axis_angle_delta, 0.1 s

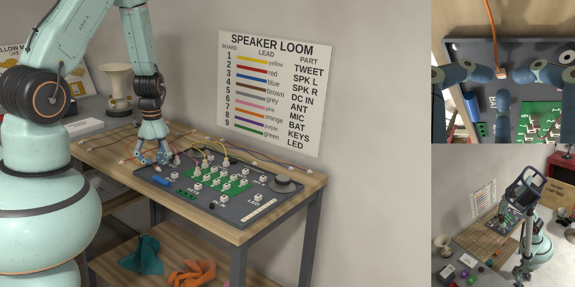R 345 19 32, 1 -8 -100, 87 -50 4, 25, tips 0 -21 133, 17 10 132, -17 10 132. Base. Camera -412 -900 603, 69 61 -39, 67 -74 2

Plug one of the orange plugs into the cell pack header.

position: -0.1 0.0 -0.1; rotation: 0.01 0.24 0.97 1.0; gripper: 2.4; thumb: 0.0 0.0 0.0; index: 0.0 0.0 0.0; middle: 0.0 0.0 0.0
base: 0.0 0.0 0.0
